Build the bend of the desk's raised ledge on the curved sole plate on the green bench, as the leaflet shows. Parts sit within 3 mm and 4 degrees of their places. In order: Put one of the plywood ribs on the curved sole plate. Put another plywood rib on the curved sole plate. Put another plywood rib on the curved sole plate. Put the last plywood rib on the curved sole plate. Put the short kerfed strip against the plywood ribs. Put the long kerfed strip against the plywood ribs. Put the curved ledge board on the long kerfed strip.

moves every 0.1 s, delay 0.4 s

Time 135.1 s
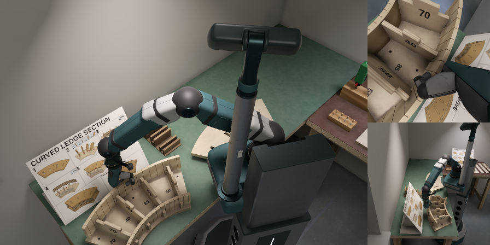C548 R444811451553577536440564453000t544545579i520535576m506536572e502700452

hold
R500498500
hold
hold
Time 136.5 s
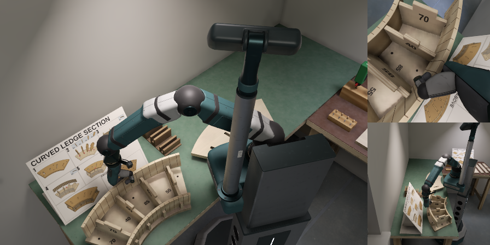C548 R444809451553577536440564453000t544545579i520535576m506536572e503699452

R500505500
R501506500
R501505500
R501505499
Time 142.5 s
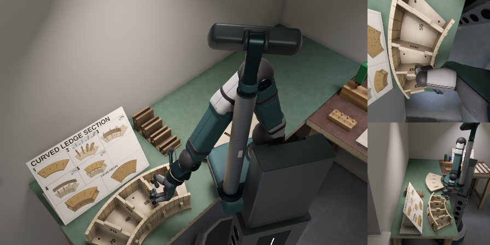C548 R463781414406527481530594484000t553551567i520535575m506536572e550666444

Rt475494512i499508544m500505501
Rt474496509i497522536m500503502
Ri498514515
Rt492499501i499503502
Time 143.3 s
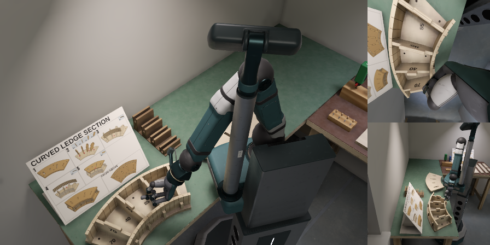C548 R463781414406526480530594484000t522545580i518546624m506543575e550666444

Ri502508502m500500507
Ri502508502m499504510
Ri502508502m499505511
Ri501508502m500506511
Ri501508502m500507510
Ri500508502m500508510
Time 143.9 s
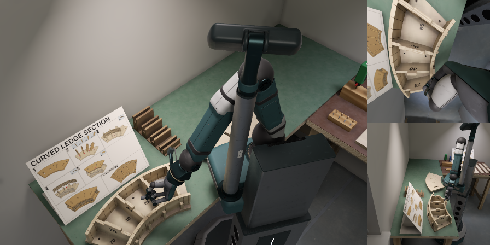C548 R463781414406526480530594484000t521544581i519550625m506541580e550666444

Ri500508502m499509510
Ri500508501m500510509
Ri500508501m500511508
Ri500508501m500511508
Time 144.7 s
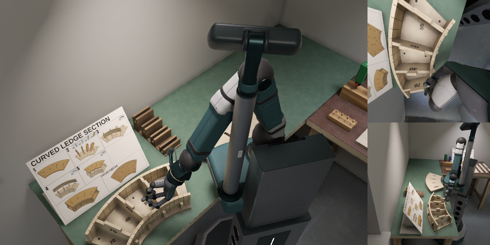C548 R463781414406526480530594484004t521544581i520563628m505562606e550666444

Ri500508500m500504504 B487500485
Ri500509500m500504504 B476501473
Ri500509500m500504504 B467501462
Ri500508500m499504504 B458502452
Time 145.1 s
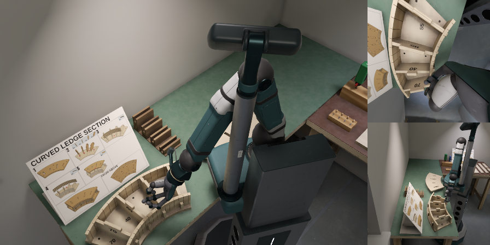C548 R463781414406526480530594484011t521544581i521571629m505570613e550666444

R500500500i500508499m499504504 B450503443
Ri501508499m500504504 B443503434
R500500500i501508499m500504503 B437504430
Ri501508499m500504503 B433505423
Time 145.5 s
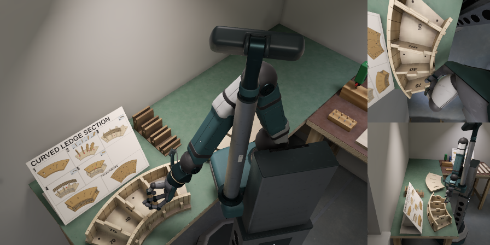C548 R463781413404526487528594482017t521544580i521577629m505574618e552666438

R500500501500500500500i500508499m500503502 B429505418
Ri500508499 B427506418
Ri500508498 B426506417
Ri500508498 B427506417
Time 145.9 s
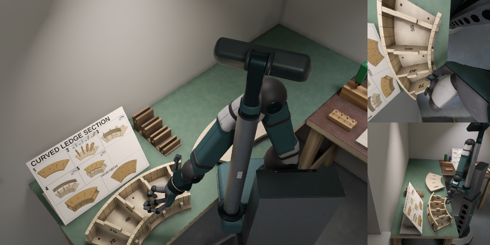C548 R464781412404526504525594478023t521544580i521583629m504580623e555666420

Ri501507498 B430505421
Ri501508498 B433505424
B438505429
B443504436
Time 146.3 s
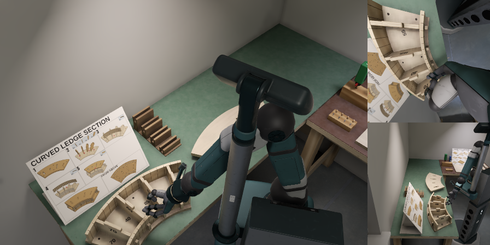C548 R464781410408526529518594472029t521544580i521592628m504583625e553666391

B451503446
Ri500504499 B459503455
R500500501 B468502463
Ri500502499 B477501476
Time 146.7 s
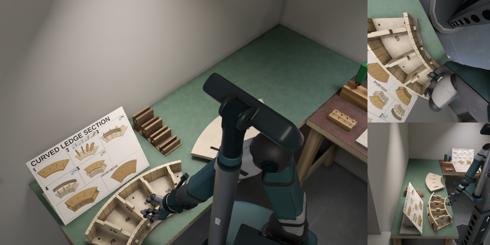C548 R464781408417526549511594469031t521544580i522596627m504583625e547666371

R500500500 B487501488
R500500499 B497501494
Ri500504499 B507501494
B515501489
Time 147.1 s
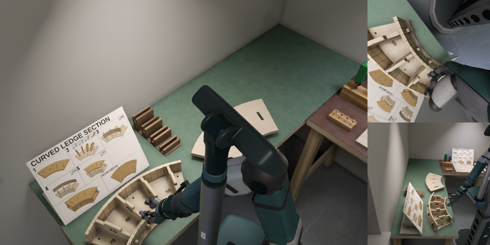C548 R463781407423526559507594468032t521544580i522599626m504583625e542666361

Ri500504499 B524500481
Ri500501500 B532500475
R501500501i500499500 B540500471
B546499468
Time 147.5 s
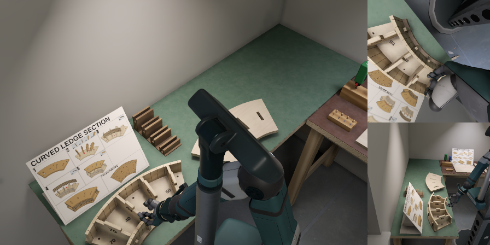C548 R463781407424526559507594467031t521544580i522597627m504583625e543666362

Ri500497500 B553498463
R501499501i500495501 B559498460
Ri500494501 B564497459
Ri500494500 B569497456
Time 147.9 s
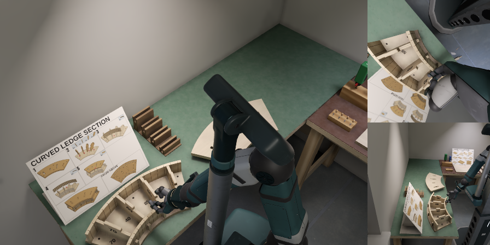C548 R475781423427526563505594467032t521544580i522598626m504583625e554666375

R501500500 B572496455
Ri500496500 B574496456
Ri500494499 B575496455
B577496457
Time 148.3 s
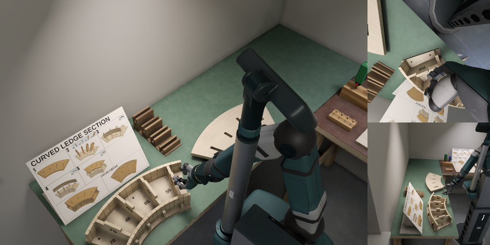C548 R500781450434526571502594467029t521544580i522593627m504583625e574666395

Ri500495499 B576496457
Ri500496499 B574496459
B571496461
B568497464
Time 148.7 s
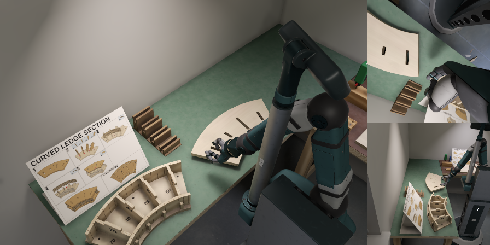C548 R534781480443526578498594467025t521544580i522585627m504583625e601666416

B564497467
B559497469
B552497471
B545498477
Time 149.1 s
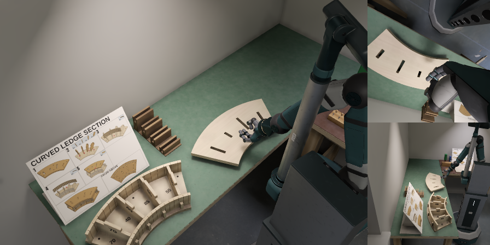C548 R571781504453526584494594467023t521544580i522580625m504583625e629666433

R499500499 B538498482
R498500499 B531499486
B522499489
B513499494
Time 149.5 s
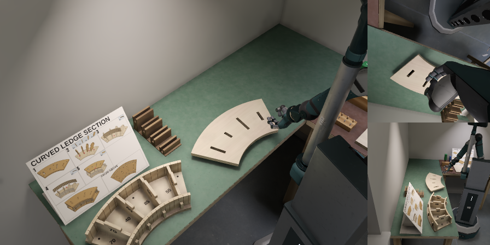C548 R598781519461526588491594468023t521544580i522580625m504583625e646666441

B505499498
B501499509
B500499525
B500499543
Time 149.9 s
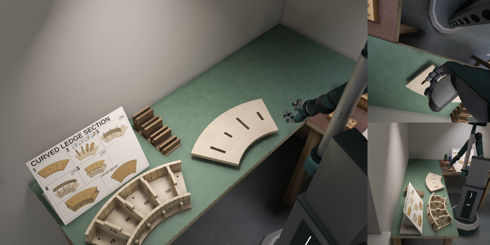C548 R615781527464526590489594468023t521544580i522580625m504583625e659666447

R500500500 B500499558
R499500499 B500499566
B500499569
B500499566
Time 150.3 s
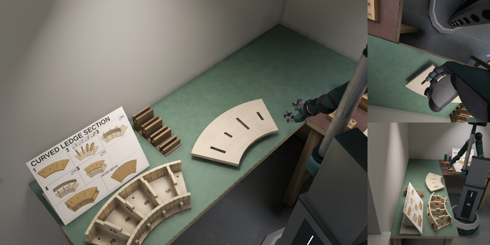C548 R611781525461526588491594468023t521544580i522580625m504583625e659666447

B500499557
B501499543
B501499525
R501500501
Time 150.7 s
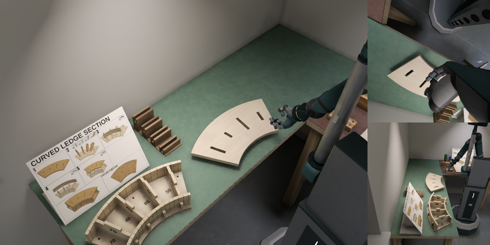C548 R594781515447526581496594467023t521544580i522580625m504583625e655666446

hold
hold
hold
hold
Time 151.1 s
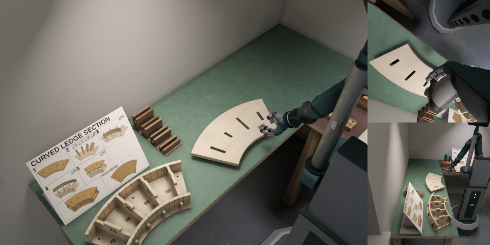C548 R582781506437526573501594467023t521544580i522580625m504583625e651666445

hold
R500505500 B500500500
R500511500
R500521500
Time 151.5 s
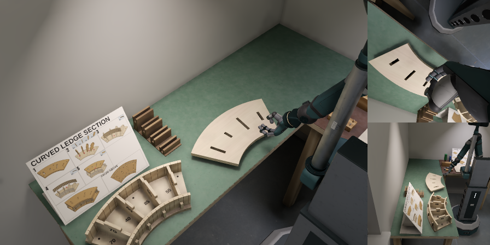C548 R583781506437526573501594467023t521544580i522580625m504583625e651666445

R500530499
R500537499
R500540499
R500539499
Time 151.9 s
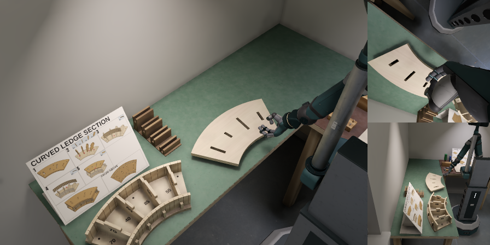C548 R583784506437526573501594467023t521544580i522580625m504583625e648667448

R500537498
R500532498
R500526499
R500517499
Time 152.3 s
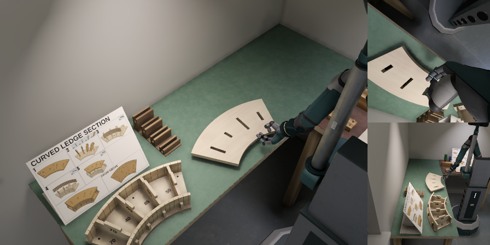C548 R583797506437526573501594467023t521544580i522580625m504583625e638673455

R500510499
hold
hold
R500500500
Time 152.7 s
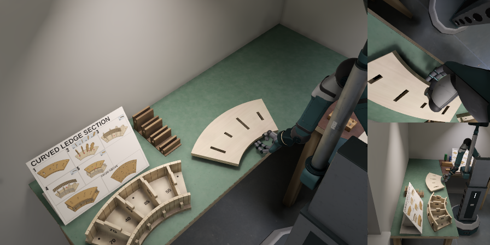C548 R582811506437526573500594467023t521544580i522580625m504583625e628683463

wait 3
R497504502
R494507505
R490507511501500501500
R487505515503501503500
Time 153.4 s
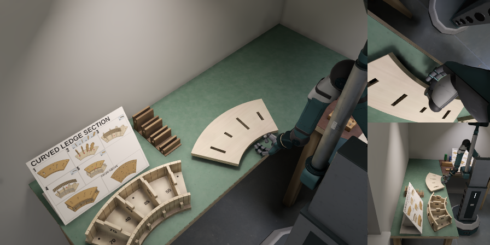C548 R582813506437526573501594466023t521544580i522580625m504583625e626685465

R486502518504501505500
R486500518504501505500
R488499515503501504500
R491499511502501503500
